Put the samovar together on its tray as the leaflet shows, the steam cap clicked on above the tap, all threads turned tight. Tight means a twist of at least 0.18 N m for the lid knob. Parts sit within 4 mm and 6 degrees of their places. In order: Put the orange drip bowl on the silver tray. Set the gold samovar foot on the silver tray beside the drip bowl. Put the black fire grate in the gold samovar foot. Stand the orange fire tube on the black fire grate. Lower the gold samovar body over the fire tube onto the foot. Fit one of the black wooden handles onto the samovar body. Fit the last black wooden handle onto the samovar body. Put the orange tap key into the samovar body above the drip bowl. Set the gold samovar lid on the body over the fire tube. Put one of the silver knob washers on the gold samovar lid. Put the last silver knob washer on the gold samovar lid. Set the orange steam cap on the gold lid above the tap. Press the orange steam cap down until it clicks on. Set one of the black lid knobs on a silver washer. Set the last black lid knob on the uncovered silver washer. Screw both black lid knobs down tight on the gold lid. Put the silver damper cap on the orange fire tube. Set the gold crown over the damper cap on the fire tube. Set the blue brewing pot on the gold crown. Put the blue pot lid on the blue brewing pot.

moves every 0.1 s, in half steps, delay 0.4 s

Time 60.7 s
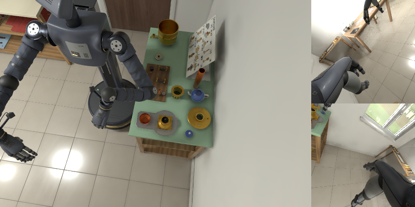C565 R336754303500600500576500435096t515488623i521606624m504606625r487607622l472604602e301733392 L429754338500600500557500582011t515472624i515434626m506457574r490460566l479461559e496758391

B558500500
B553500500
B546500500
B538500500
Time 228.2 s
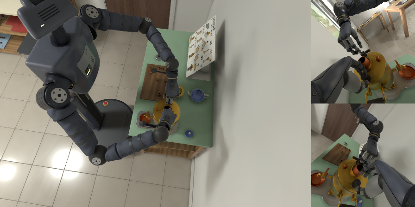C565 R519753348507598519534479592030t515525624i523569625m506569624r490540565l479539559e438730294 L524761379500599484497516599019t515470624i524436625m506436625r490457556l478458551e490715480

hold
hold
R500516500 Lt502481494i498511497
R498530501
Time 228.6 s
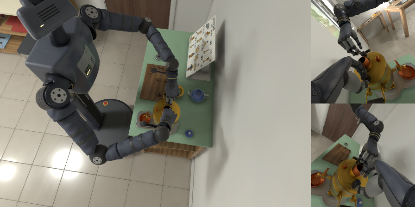C565 R519753348507598519534479592033t515523624i524571625m506570625r490540566l478539559e438730294 L524761379500599484496516599019t515470624i524436625m507436625r490457556l478458551e490715480

R498534501
R500528500
R500516500
R500506500
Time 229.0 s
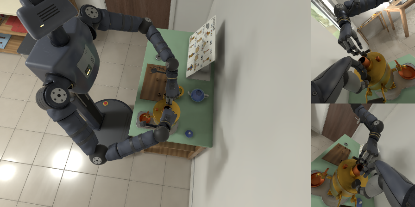C565 R519754348507598519534479592033t515523624i524571625m506570625r490540566l478539560e437731294 L524761379500599484496516599019t515470624i524436625m507436625r490457556l478458551e490715480

hold
hold
R500500500500498500500t500501500 L499502503496498499500t501486496i499508498m499506498
R500500500500496500500t500505499i500498500m500498499r500500499l501500499 L497500505491496497500t500495499i499503499m500502499
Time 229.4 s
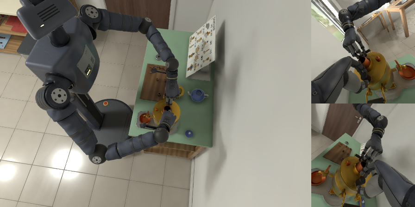C565 R519760348507598519534479592033t515523624i524571625m506570625r490540566l478539560e436733295 L524761379500599484496516599019t515470624i524436625m507436625r490457556l478458551e490715480

R500500500500492500500t500502500m500499500r501500500l501500500 L497500505493492498500t500501500i500499500m500499500
R501498502500486500500t500505499m500498499r500500499 L497500503497486499500t500502500i500498500m501498500
R501498502500470500500t501508498i500496499m500496499r500500497l500500498 L496502501500466500500t501504500i500497500m500498500e483518514
R502498499500454500500t500499500i500499500m501500500r500500501l500500501 L494500500500444500500m500498500
R504500499500446500500i500501500m500501501r500500501l500500501 L494500500500432500500m500499499e470542504
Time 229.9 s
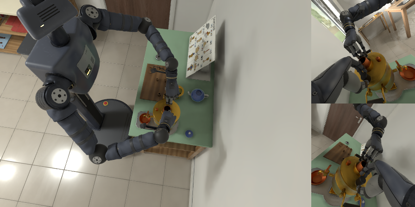C565 R519760348507598519532479593029t515525624i524570625m506569625r490540566l479539559e437732295 L524761379501598480494520598021t514471624i524435626m507435626r490457556l478458551e488716483

R504500501500442500500t499494502 L497498499500426500500t500501500
R503498501500454500500t500497501 L497498497499422498500
R502498499500478500500t500499500 L499496496499420498500
L499498496499418498500
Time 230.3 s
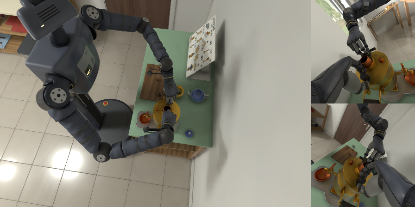C565 R519760348501598521507479598025t516528623i524568625m506568625r490540565l479539559e446728299 L523761379507598481465520592028t515474624i524432626m507431626r490457556l478458551e483721485

R497500499500500500500m501502500 L498498494500418500500r500502502l500501502
Rm500501500 L498500494502418499500m499500500r500503504l500501503
L501500496502418499500r500502507l501502506e496522398
L499500496502436499500l501501504
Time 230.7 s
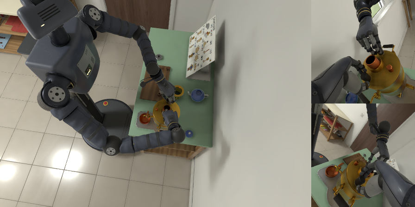C565 R520760348496598521481479596029t515524625i524569625m506568625r490540566l479539560e453724303 L523761379515598486426520564028t515475624i524431626m507431625r490457556l478458551e478732479

L499500498502468499500r500500504l500500503
Lr500500502l500500502
Lr500500502
Ri500499500 Lr500500502
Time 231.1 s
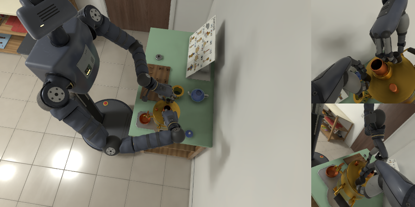C565 R519760348496598521481479596030t515524624i524569625m506569625r490540566l479539560e453724303 L523760379521598498402521504028t515475624i524431626m506431625r490460561l478460555e474741456

Ll501500501
hold
L501500497
Ll500501501
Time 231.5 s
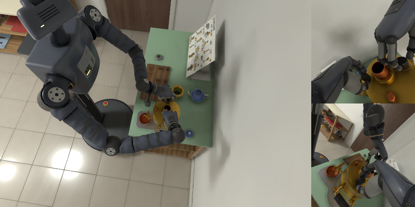C565 R519760348496598521481479596030t515524624i524569625m506569625r490540566l479539560e453724303 L523760379521598500402521496028t515475624i524431626m506431625r490460565l478460558e474741454

hold
hold
R501500502t500504500i500496500m500495500 L501500502500502500500t500496500i500506500m500504500
R499500503500502500500
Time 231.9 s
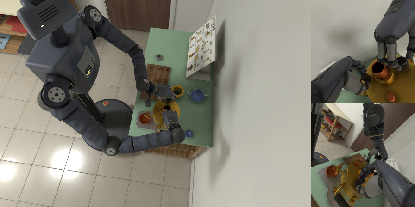C565 R519760348496598521481479596029t515525624i524569625m506569625r490540566l479539560e453724303 L523760378521598501402521496028t515475624i524431626m506431625r490460566l479460559e474741454

Rt500504500i500496500m500495500 L499500503500502500500t500496500m500504500
R500500500500504500500t500501500i500501500m500499500 L498500501500504500500t500496499i499502499m500501500
R499500498500508500500t501510498i499496499m500495498r500500499l500500499 L500502500500508500500t501486496i499507497m500505498r500500498l501499498e506492513
R497500499500516500500t502520494i499490497m500490496r500500497l500500497 L500500500500516500500t502478492i498512496m500509496r500500497
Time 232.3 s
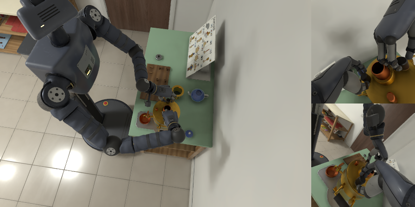C565 R519760348496598521482479596024t515527624i524566625m506566625r490540566l479539560e453725303 L523760378521598500402521497024t515473624i524435626m506434625r490460566l478461560e474741454

R498500501500542500500t503525491i498486496m500487494l501500497 L501498502500542500500t502480493l501499497
R496500499500566500500t502522492i498488496r500500497 L499498504500566500500t501480493i498513496m499509496r500500497
R494498500500578500500r500500497l501501497 L499498504500578500500t501481494r500500497l500500498
R494498502500580500500t502519494m499488496 L499498504500582500500l500500498e522452592
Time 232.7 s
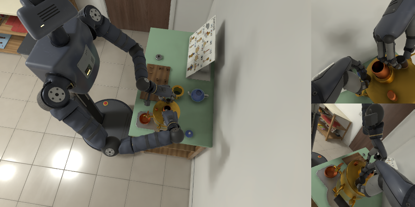C565 R519760348498598521488479597021t515530624i524565625m506565625r490540565l479539559e451726302 L523761378521598499402521503020t516470624i524435625m506435625r490460564l479461558e475740457

R496498501500582500500t502518494i499489497m499489496r500500497 L501498504500582500500t501482494i498512496m500509497r500500497l500500498
R496498501500580500500t502517494i499490497m499490496r500500497l500500498 L503498503498580501500t501483495m500508497l500499498
R496498501502576499500t502516495i499491498l500500498e447532507 L503498503498576501500t501484495i498511497r500499497l500499498
R497498503501572497500t502514496i498492498m500492497r500501497l500500498 L503498503498572501500t500484495l500499498
